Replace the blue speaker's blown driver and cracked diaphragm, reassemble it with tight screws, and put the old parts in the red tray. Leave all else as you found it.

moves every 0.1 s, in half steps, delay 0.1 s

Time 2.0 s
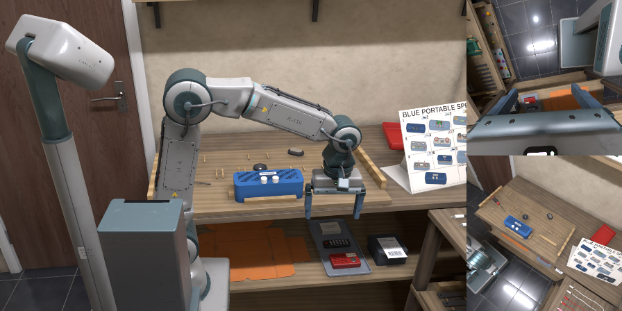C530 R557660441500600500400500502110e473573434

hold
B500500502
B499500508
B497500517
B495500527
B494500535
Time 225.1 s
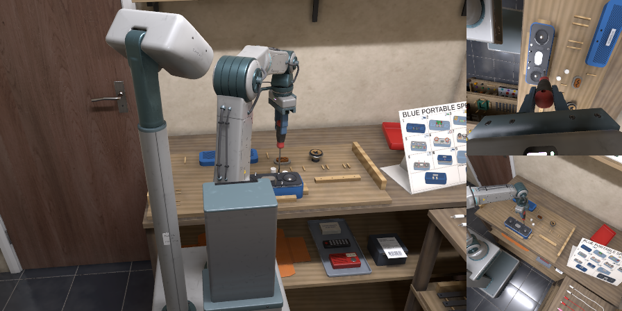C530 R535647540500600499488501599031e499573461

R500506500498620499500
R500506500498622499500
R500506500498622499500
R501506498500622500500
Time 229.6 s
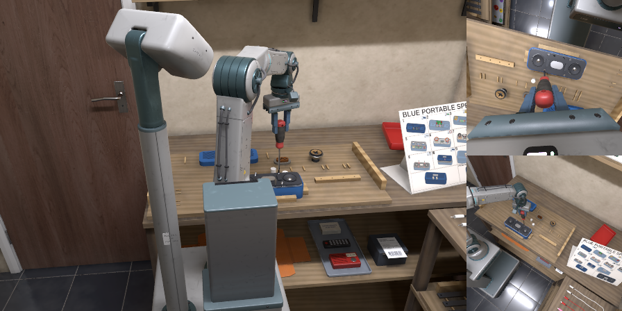C530 R534647540501600501404501472031e498573460

R502504501500618500500
R503504499500618500500
R503504499500620500500
R500504500500620500500
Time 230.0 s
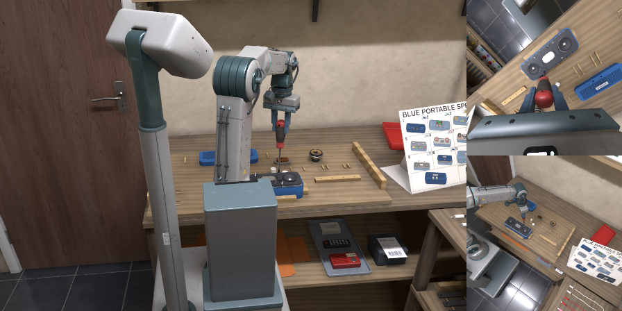C530 R535647540501600500424501565031e498573461

R500504500500620500500
R500504500500618500500
R500504500500618500500
R500504500500620500500
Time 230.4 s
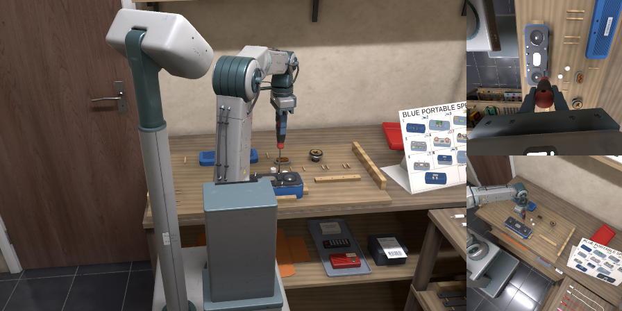C530 R535647540501600499491501600031e498573461

R501504498500620500500
R501504498500618500500
R500504500500618500500
R500504500499612502500
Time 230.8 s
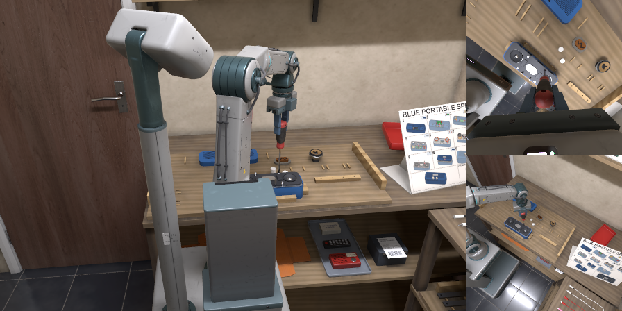C530 R535647540500600499571501570031e498573461

R500504500500570500500
R500504500500526500500
hold
hold
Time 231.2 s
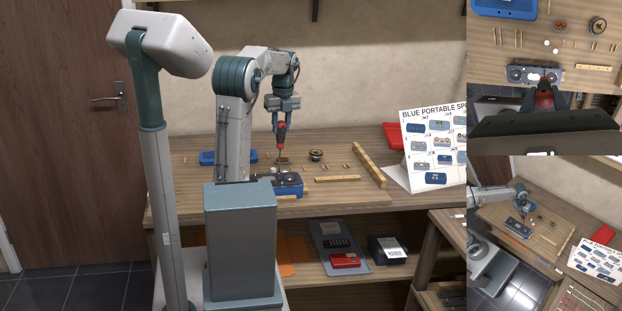C530 R535647540499600500597501525031e498573461

R500494500
R500484500500492500500
R500484500500452500500
R500494500500408500500
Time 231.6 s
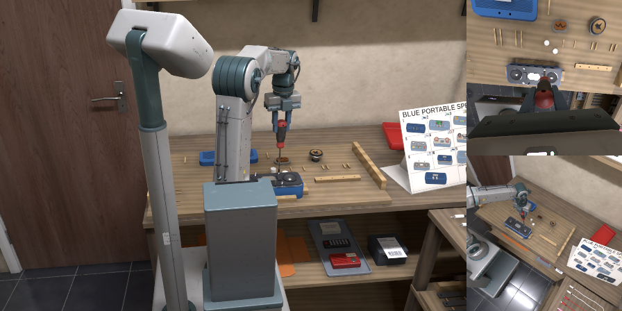C530 R535646540499600499595501531031e498573461

R502500501500388500500
R502500501500384500500
R502498501500382500500
R500500500500382500500
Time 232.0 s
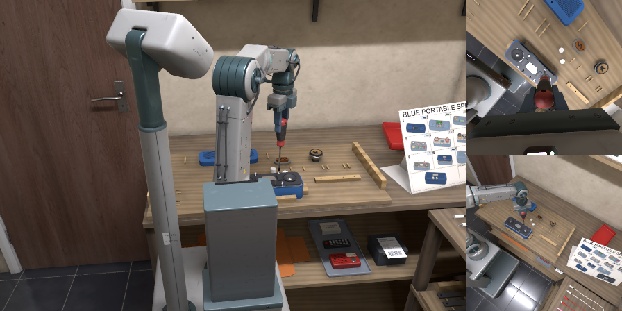C530 R535645540500600499551501586031e498573461

R499500502500384500500
R499500502500384500500
R500498500500382500500
R500498500500382500500
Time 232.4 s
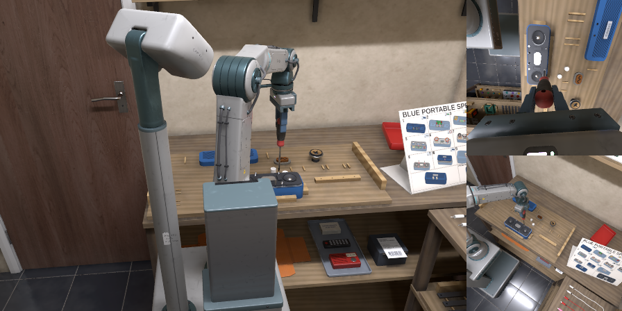C530 R535645540501600499456501590031e498573461

R500500500500382500500
R499500502500382500500
R500500500500384500500
R498498499500384500500
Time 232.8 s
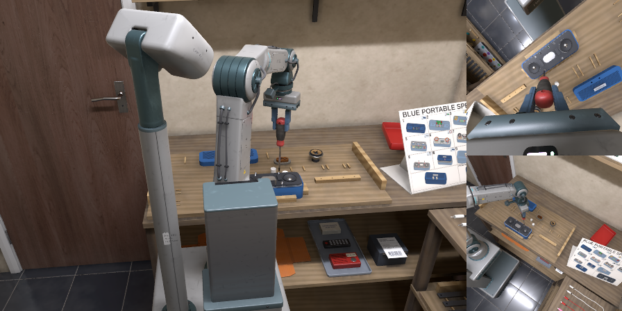C530 R535645540501600500403501522031e498573460

R498498499500382500500
R498500499500382500500
R500500500500382500500
R500500500500382500500
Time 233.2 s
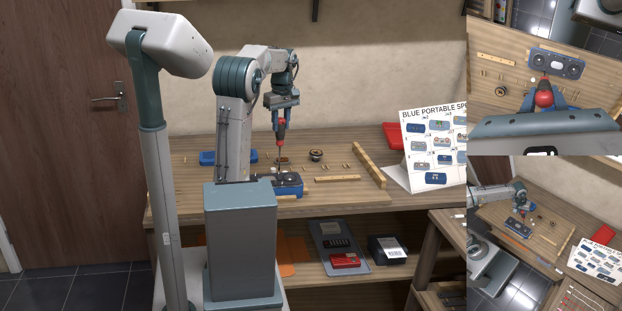C530 R534645540501600501421501439031e498573460

R498500499500384500500
R499500497500384500500
R501498498502382501500
R501500498502390501500
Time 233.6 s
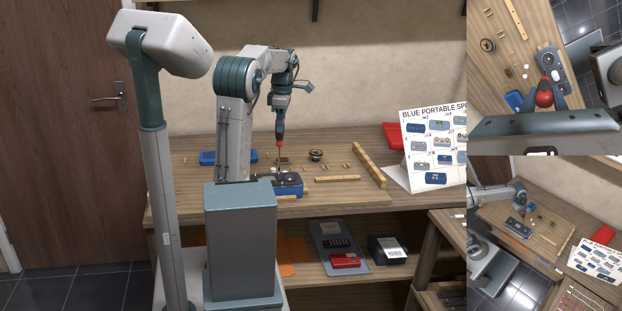C530 R534645540500600501485501401031e498573460

R500510500500432500500
R499518502500484500500
R499514502500544500500
R500506500500592500500
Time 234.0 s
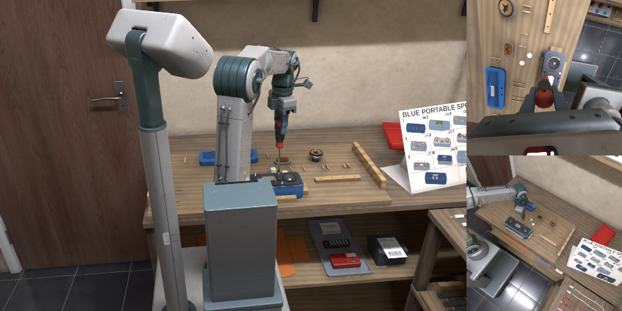C530 R534647540499600501531501405031e499573460

R500504500500614500500
R502504501500618500500
R502504501500618500500
R501504503500620500500
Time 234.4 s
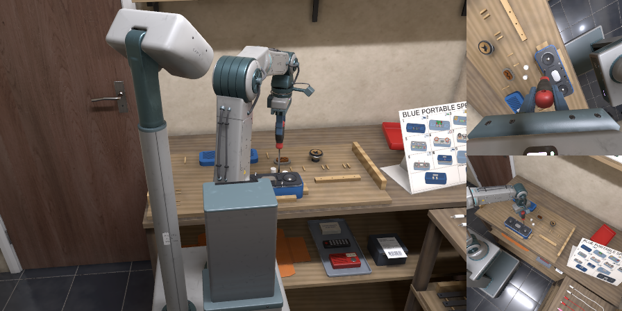C530 R534648540500600501460501408031e498573460

R502504501500620500500
R502504501500618500500
R502504501500618500500
R502504501500618500500
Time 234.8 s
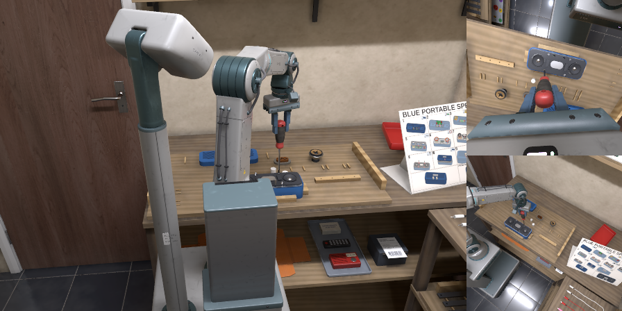C530 R534648540501600501404501472031e498573460

R502504501500620500500
R502504501500620500500
R502504501500618500500
R503504499500618500500
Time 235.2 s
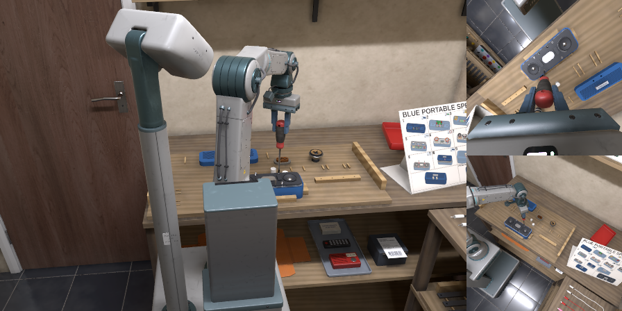C530 R535648540501600500418501557031e498573461

R501504498500620500500
R501504498500620500500
R500504500500618500500
R500504500500618500500
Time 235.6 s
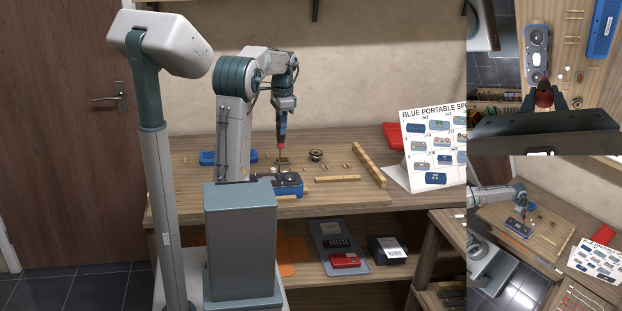C530 R535648540501600499491501600031e498573461

R500504500500618500500
R500504500500618500500
R500504500500620500500
R500504500500612500500
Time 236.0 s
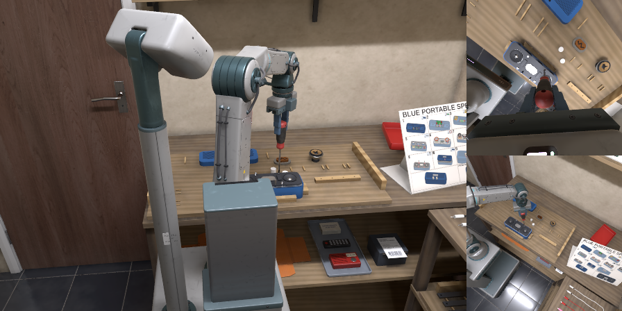C530 R535648540500600499571501570031e498573461

R500504500500570500500
R500504500500526500500
hold
hold
